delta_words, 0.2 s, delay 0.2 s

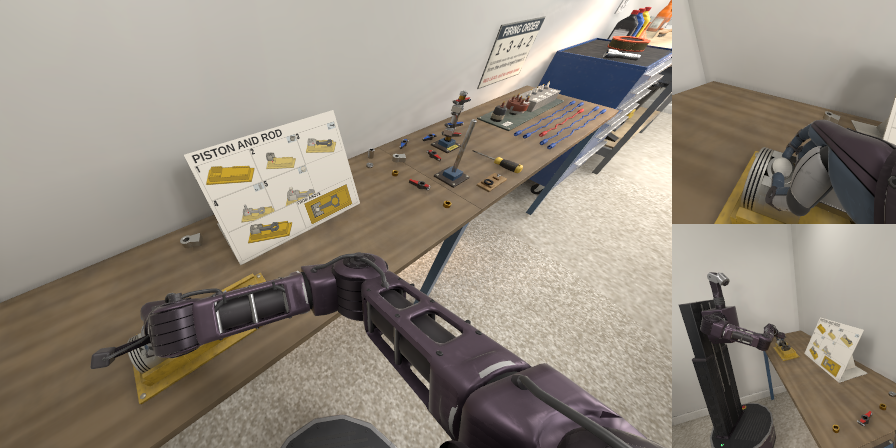R -349 489 168, -44 86 -26, -51 -1 86, 11, tips 15 22 91, 15 54 92, 5 38 53, -8 36 47, -18 35 43. Base. Camera 568, 0 72 69, 100 0 0

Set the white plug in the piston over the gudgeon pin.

R right 2 up 9 near 3 tipaway 1 tipright 2 open 14t499492499i498511499m500499506r500498503l500499503
